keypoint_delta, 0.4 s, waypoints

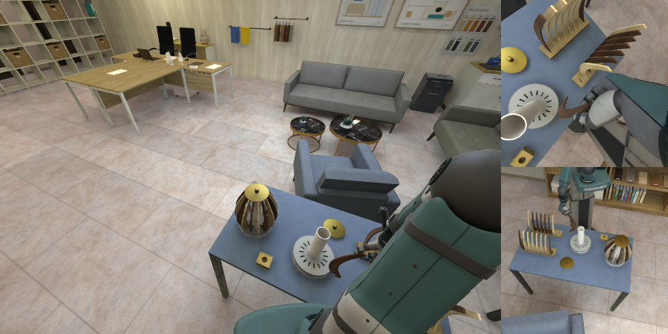R 398 703 312, -55 80 25, 73 60 -33, 6, tips 16 33 124, 16 63 125, 6 45 63. Base. Camera 1820, 0 66 75, 100 0 0

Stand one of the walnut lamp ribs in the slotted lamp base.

R457499580502505373494498403t501511496i502488497m500500500 B500500500
